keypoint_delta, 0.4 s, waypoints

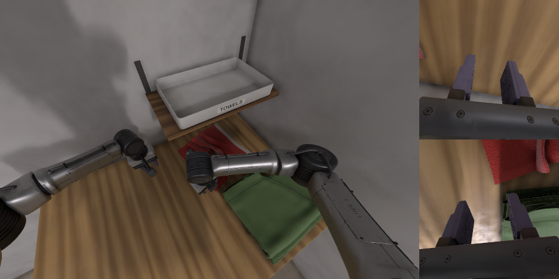R -8 555 213, 13 98 12, 74 -17 65, 48. L -256 585 309, 9 99 5, -87 10 -48, 37. Base. Camera 665, 0 80 61, 100 0 0

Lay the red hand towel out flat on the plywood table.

R503500495500500499500500499 L500500500 B506502500
